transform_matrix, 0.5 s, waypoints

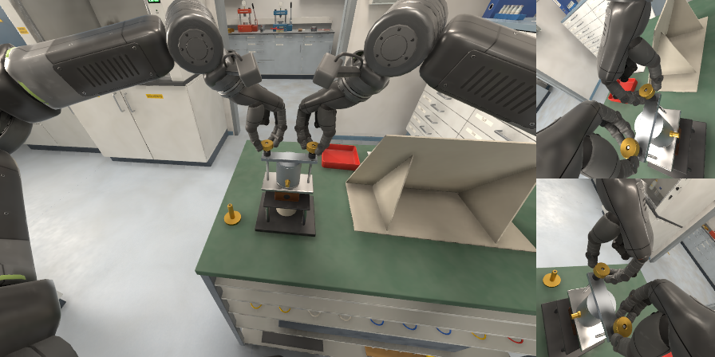R 489 52 237, 0 -1 -100, 63 78 -1, 20, tips 17 28 124, 24 63 125, 6 64 125, -9 40 58, -21 40 53. L 473 150 238, 0 1 -100, -82 57 1, 21, tips 15 -28 124, 24 -64 125, 6 -64 125, -9 -40 58, -21 -39 53. Base. Head 18 37. Camera 116 27 464, 71 24 -66, 30 -95 -2
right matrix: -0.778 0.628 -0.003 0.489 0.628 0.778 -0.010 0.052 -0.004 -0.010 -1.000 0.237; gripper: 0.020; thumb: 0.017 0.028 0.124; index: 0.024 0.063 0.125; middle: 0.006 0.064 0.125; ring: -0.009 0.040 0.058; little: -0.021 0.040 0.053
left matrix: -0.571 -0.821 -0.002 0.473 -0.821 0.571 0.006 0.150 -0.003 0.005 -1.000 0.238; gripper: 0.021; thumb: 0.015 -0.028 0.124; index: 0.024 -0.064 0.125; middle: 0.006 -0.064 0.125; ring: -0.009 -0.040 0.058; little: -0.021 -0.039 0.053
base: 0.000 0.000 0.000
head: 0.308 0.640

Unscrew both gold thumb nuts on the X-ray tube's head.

right matrix: -0.903 -0.431 -0.002 0.491 -0.431 0.903 -0.002 0.052 0.002 -0.001 -1.000 0.237; gripper: 0.006; thumb: 0.014 0.044 0.119; index: 0.023 0.056 0.123; middle: 0.006 0.057 0.122; ring: -0.010 0.041 0.057; little: -0.021 0.041 0.051
left matrix: 0.493 -0.870 -0.005 0.473 -0.870 -0.493 0.000 0.150 -0.002 0.004 -1.000 0.238; gripper: 0.006; thumb: 0.016 -0.043 0.120; index: 0.022 -0.055 0.123; middle: 0.006 -0.057 0.122; ring: -0.010 -0.042 0.057; little: -0.021 -0.040 0.052
